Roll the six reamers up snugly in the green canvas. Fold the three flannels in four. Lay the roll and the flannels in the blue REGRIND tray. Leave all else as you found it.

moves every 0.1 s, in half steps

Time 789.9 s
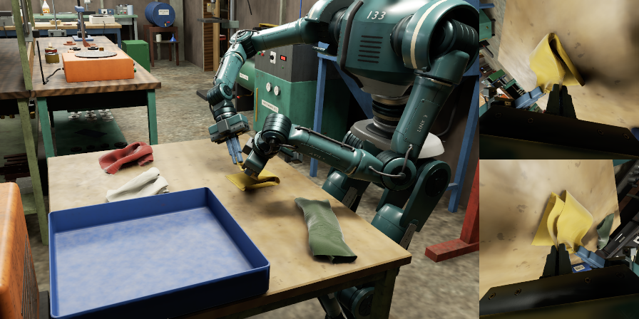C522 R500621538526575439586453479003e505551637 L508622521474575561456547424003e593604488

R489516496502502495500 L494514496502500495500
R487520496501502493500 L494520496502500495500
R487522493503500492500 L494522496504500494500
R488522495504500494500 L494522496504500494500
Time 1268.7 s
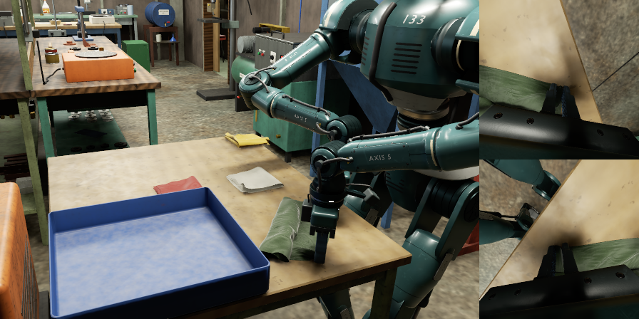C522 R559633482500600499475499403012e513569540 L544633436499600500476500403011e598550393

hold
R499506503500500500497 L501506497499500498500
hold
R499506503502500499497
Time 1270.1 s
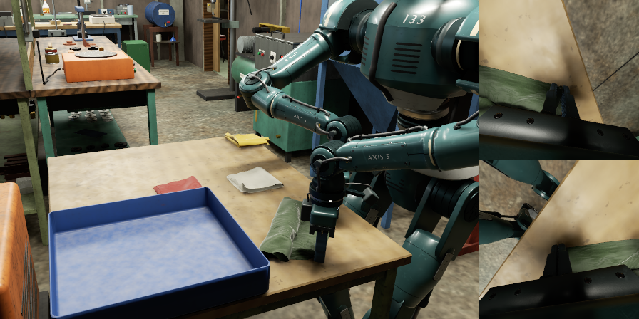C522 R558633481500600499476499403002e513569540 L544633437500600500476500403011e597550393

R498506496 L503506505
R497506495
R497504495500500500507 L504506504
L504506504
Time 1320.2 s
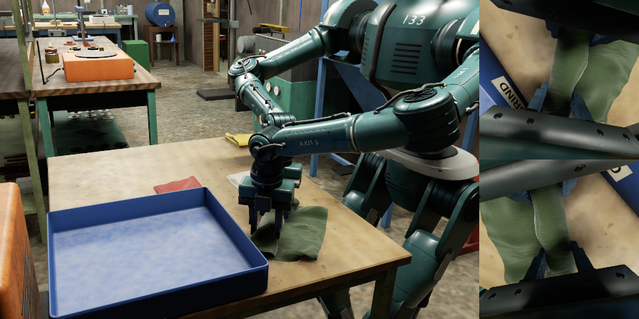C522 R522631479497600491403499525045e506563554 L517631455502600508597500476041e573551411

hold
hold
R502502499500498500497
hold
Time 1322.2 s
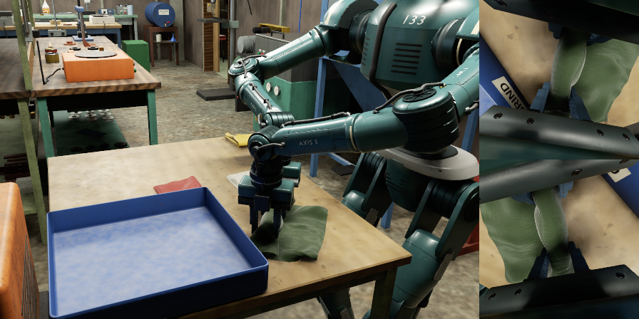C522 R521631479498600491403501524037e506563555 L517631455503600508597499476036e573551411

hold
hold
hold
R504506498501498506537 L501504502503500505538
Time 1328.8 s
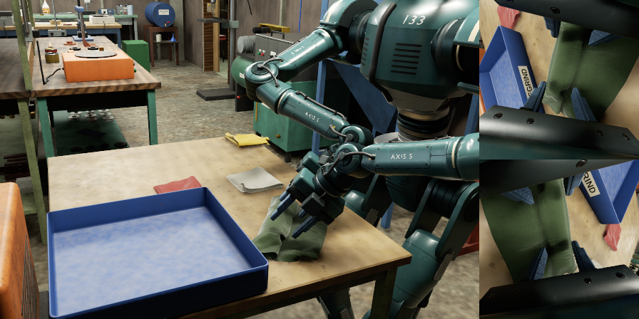C522 R531624476441580506422441520048e515561526 L526624453445580523578559480049e606554391

hold
R500502500499500498466 L500502500498500496465
R502502499497500495500 L502502499499500494500
R504504500496500488500 L504504500496500488500
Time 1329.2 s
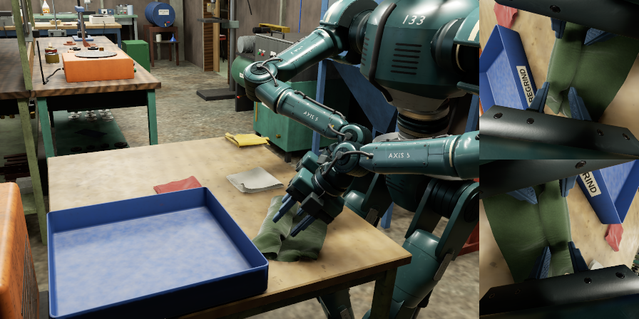C522 R531624476442581506421442520035e515561526 L526624453447582522580557480038e605554391

R506508499495500482500 L506508499495500482500
R507508496495500480500 L506508499495500480500
R507508496495500480500 L506508499494500479500
R508508498494500479500 L508510498494500479500
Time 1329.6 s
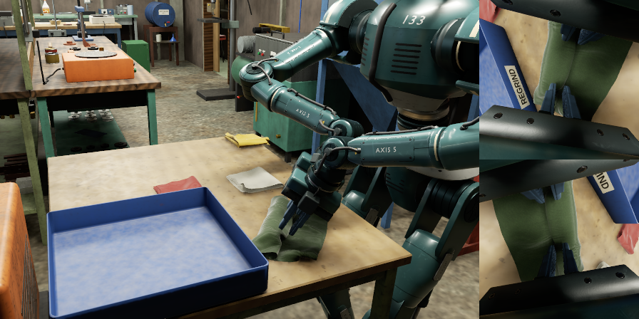C522 R533626476454589503414454522014e513561531 L528626453459589519587545478014e599551393

R506508499495500478500 L506508499494500479500
R505510497495500480500 L504510500495500480500
R504514500495500482500 L504514498495500482500
R503518501495500482500 L504520498495500482500
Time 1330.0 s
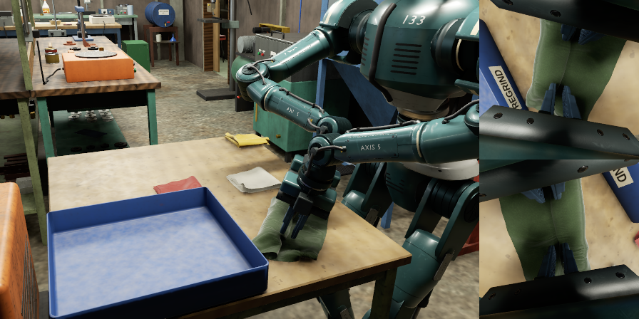C522 R534629475469595499407470523014e511563536 L529629452474595516593529477014e593549395

R500520500496500484500 L500520500496500484500
R500516500497500490500 L499516503497500490500
R500510500497500495500 L500510500497500495500
L502506499
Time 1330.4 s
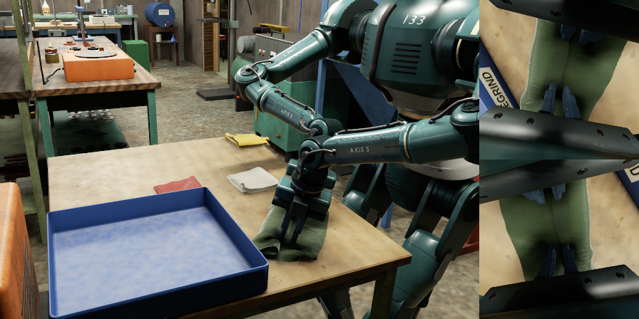C522 R534631475475597497406477524015e510564540 L529631452480597514594522476015e589550397

R500506500
hold
hold
R501502502 L502500499
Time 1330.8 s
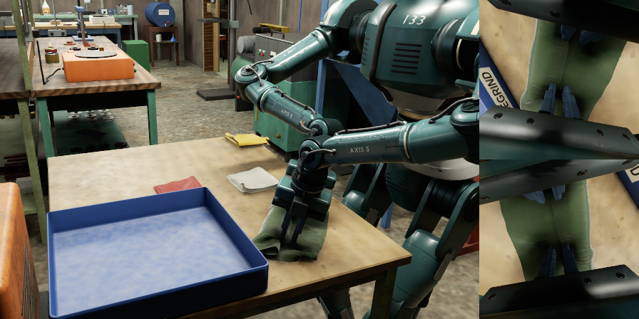C522 R534631475475597497406477524015e510564540 L529632452480597514594523476015e589550397

R501500502 L502496499
R502496499501500502500 L504494498501500502500
R506494499502500504500 L505492497503500505500
R510498497502500508500 L509496496502500508500
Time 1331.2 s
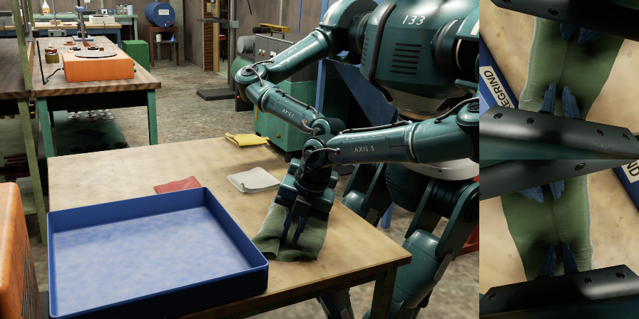C522 R535630475474596498406475524014e510564539 L530630452478596515594525476014e591550396

R508504498503500510500 L509502496503500510500
R506508499 L505508497
R503508501 L503508501
hold
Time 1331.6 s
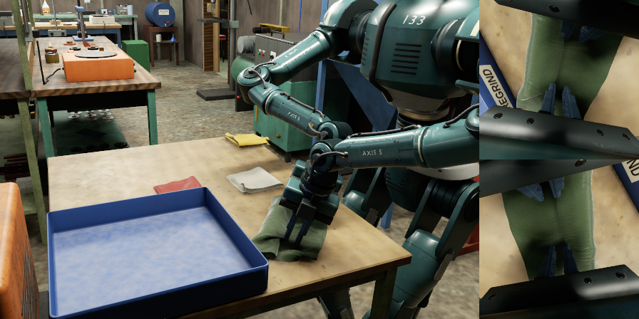C522 R536631475470595499407471523014e512565537 L531632452475595515593528477014e594551395

L500502500
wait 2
R500502500
R499504498 L498502501
R497508499 L498506501
R497510499 L498508501
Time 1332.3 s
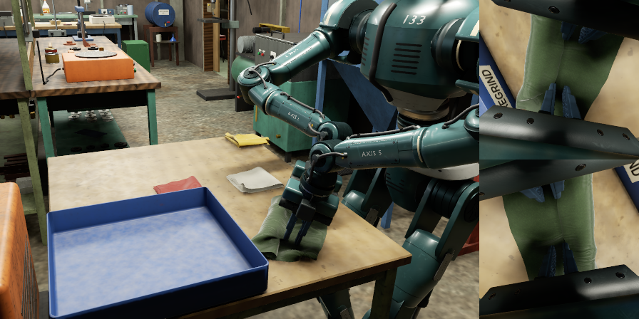C522 R536632475470595499407471523014e512565537 L531632452475595515593529477014e594551395

L498508501
R498508501
hold
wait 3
R497510499501500497500 L500510500501500497500
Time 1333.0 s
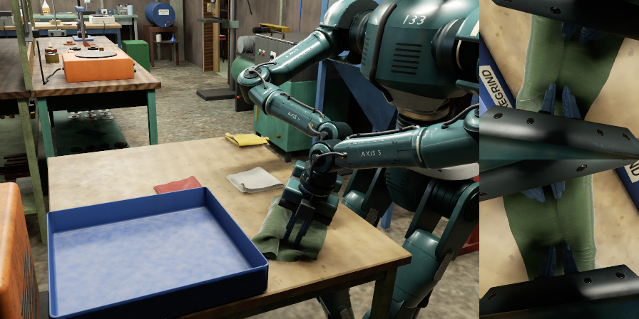C522 R536632475470595499407471523014e512565537 L531632452475596515593528477014e593551395

R497510499499500494500 L500510500499500494500
R497508499498500492500 L500508500498500492500
R498508501498500492500 L500508500498500492500
R498508501498500492500 L500508500500500491500
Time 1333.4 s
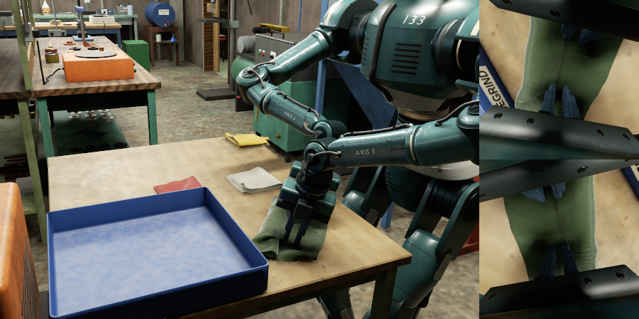C522 R536632475475597498406476524014e511565538 L531632452479597514594524476014e591551396

R497510499496500493500 L500510500500500491500
R497508499496500493500 L500508500498500492500
R497508499499500494500 L500508500499500494500
hold
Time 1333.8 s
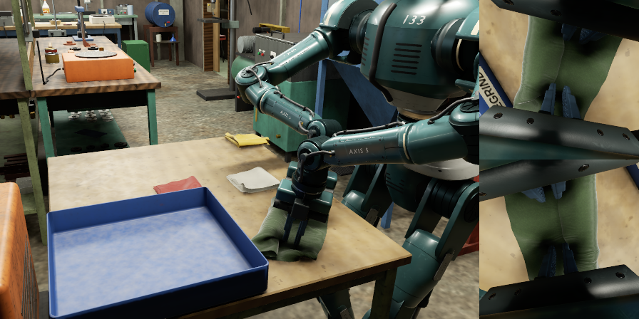C522 R536632475480598497405482524014e510566541 L531632452485598513595518476014e589550397

hold
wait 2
R498508501498500501514 L502508499500500500514
R498508501497500499500
L502508499499500498500
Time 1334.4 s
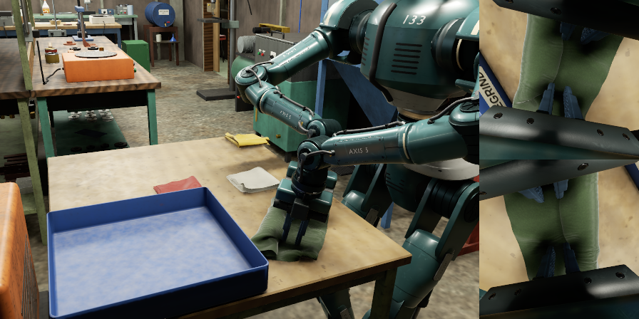C522 R536632475480598495405482524022e510566541 L531632452484598513595519476023e589550398

R500510500500500496500 L504510498500500496500
R502510499500500496500 L506510499499500494500
R502508499498500496500 L506510499499500494500
R502508499498500496500 L506510499499500494500
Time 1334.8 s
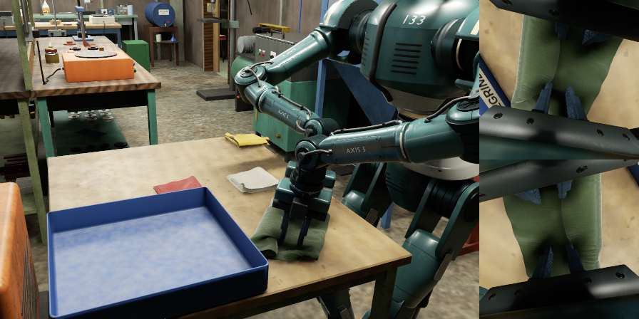C522 R536632475483598495404485524027e510566542 L531632452487598512596516476027e588550398

hold
R503508501500502496500 L505510497500500496500
hold
R502508499499500498500
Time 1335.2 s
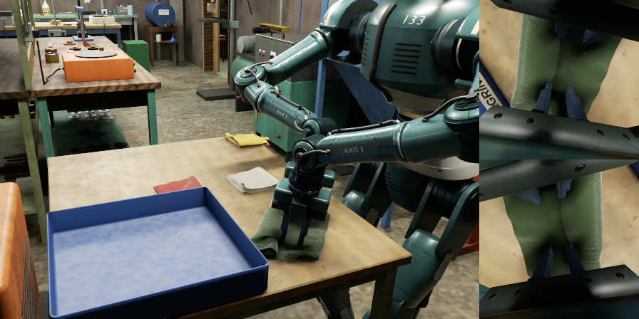C522 R536632475485599494404487525027e510566543 L531632452489599512596514476027e587550398

hold
hold
R503508501500500500516 L505508497499500498516
L505510497
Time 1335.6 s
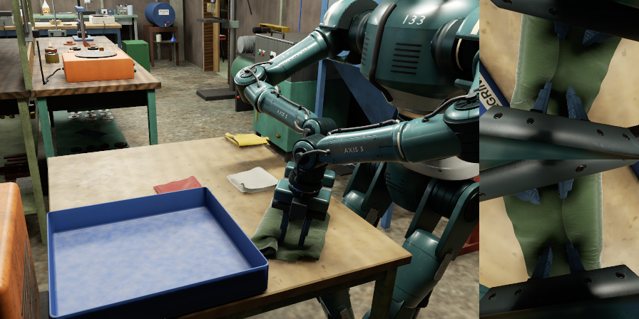C522 R536632475485599494404487524028e510566543 L531632452489599512596514476030e587550398

R504510500501500497500 L507510496498498496500
L510512497
R506510499500500496500 L510512497498500496500
R509510500 L510512497499500494500
